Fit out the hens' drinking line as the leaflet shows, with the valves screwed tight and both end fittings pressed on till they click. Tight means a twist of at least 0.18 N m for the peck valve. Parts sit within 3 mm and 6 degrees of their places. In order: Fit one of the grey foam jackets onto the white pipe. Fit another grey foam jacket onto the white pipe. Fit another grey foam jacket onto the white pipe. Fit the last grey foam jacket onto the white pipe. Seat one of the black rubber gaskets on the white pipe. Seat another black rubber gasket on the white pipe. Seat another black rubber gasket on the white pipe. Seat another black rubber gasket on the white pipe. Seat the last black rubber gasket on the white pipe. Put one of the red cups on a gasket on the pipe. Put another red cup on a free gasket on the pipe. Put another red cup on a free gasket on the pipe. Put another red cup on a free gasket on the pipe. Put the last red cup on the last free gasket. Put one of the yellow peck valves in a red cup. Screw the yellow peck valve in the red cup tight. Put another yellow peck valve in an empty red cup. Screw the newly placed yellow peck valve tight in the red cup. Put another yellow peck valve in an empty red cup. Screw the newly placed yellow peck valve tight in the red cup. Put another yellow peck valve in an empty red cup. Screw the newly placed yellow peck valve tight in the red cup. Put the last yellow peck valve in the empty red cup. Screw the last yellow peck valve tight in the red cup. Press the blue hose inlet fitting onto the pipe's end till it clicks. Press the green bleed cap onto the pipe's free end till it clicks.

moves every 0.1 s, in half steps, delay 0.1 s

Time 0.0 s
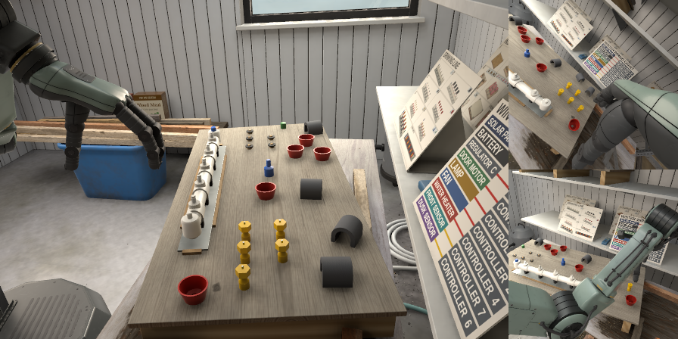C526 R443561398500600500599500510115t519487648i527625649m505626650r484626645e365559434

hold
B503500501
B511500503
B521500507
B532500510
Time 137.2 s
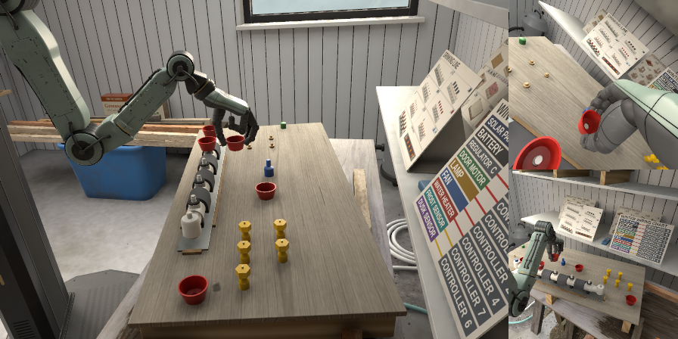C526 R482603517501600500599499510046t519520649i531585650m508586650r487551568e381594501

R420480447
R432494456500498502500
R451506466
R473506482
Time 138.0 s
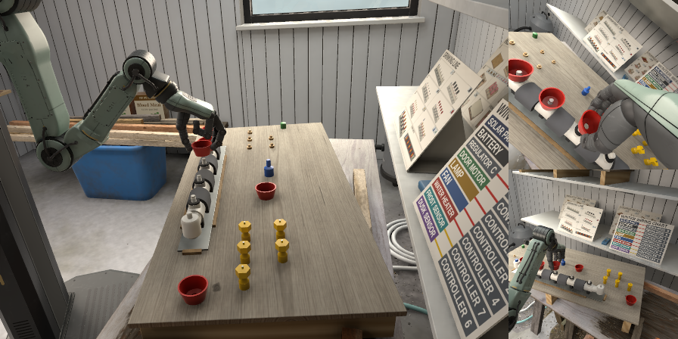C526 R462600503500600500599499513046t519520649i531585650m508586650r487551568e365596499

R498532502
R500534502
R500528500
R500516500
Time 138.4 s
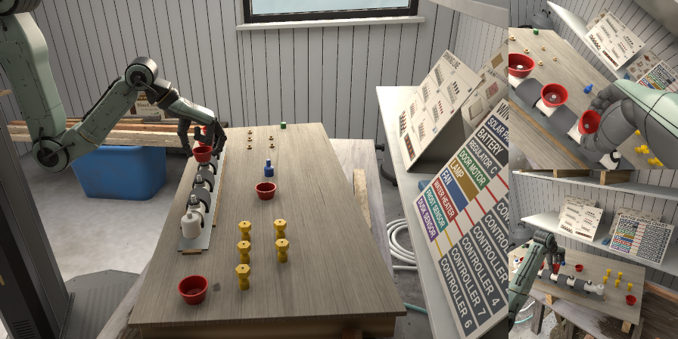C526 R461605503500600500599500513046t519520649i531585650m508586650r487551568e361596499

R500504500
hold
hold
R500500500500498500500t500508499i500496499m500496499r500501500
R500500500500496500500t500503500i500498500m500499500
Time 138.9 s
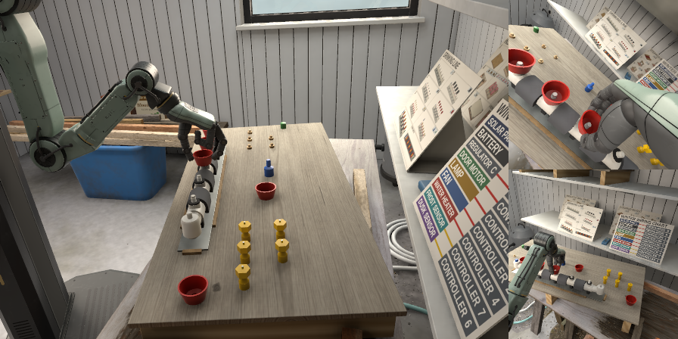C526 R461607503500600500599500513046t519520649i531585650m508586650r487551568e360596499

R500500500500496500500t500499500i500501500m500501500r500499500
Rr500499500
Rt500499500i500501500m500501500
Ri500501500m500501500
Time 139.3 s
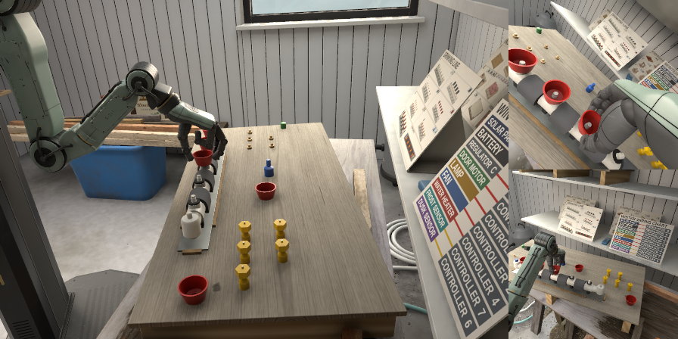C526 R461607503500600500599500516050t519518649i531587650m508588650r487550568e360596499

Rt500497500i500503500m500503500
Rt500494500i500508500m500508500r500499503
Rt500499500i500506500m500506500r500499506
R500488500t501500500m500502500r500498507
R500468500t500498500i500504500m500503500r500499507
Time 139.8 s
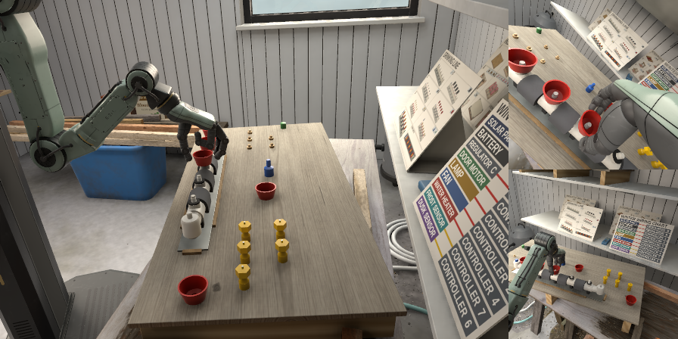C526 R461607503500600500599500516060t519515649i531594650m508595650r487549572e360596499

R515458494t500494500i500507500m500506500r500500506
R535458484500502500500t500492500i500509500m500509500r500500504
R560470474500504502500t500495500
R578488466500508502500t500498500
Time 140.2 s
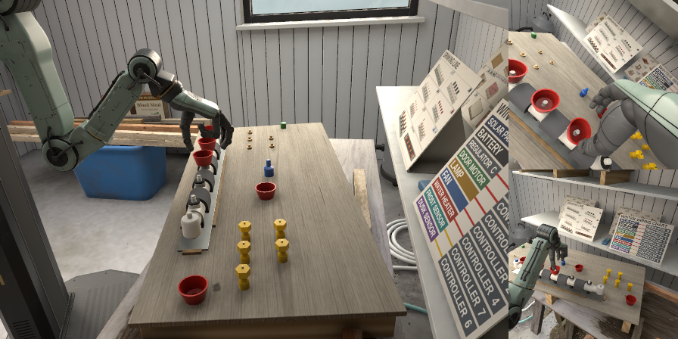C526 R467598501500600500599500515074t519509649i531602650m508602650r487548579e369596499

R590504461500510500500
R591514460500510498500t500501500
R590522461500510498500
R586530462500510498500
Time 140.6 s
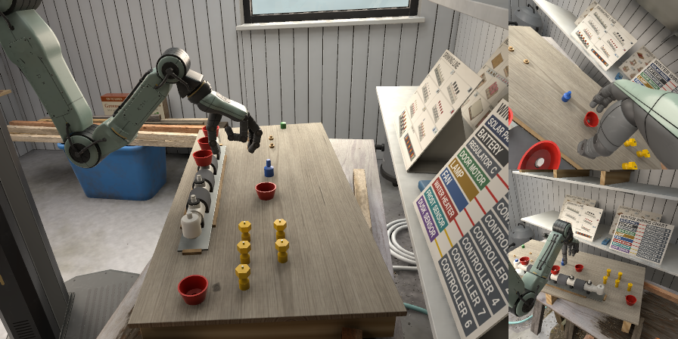C526 R486600493499600500600501508077t519508649i531604650m508604650r487548580e386593496

R578548466500510498500
R566566473500510498500
R545570481497508497500
R522564491
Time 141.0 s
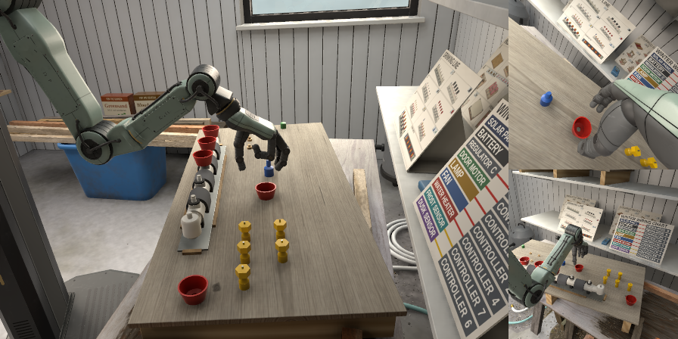C526 R502611486498600501600502501076t519509649i531604650m508604650r487548580e396590493

R505544497
R500520500
hold
hold
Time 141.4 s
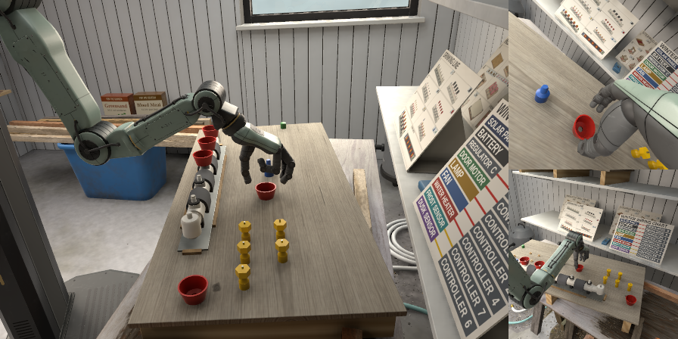C526 R504619485500600500600500500076t519509649i531604650m508604650r487548580e394591494

R498504500t500499500
R498520500t500503500i500497500m500496500
R500536498t500504500i500496500m500495500
R500536500i500496500m500495500
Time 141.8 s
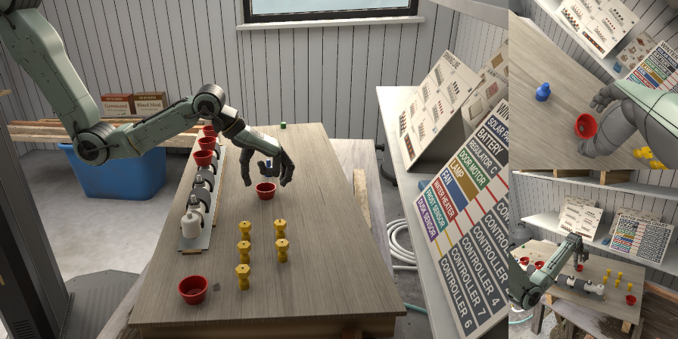C526 R504622485500600500600500500073t519510649i531602650m508602650r487548580e393591494

R498528500t500504500i500496500m500495500
R498514500i500495500m500495500
Rt500504500i500495500m500494500
Rt500504500i500495500m500494500
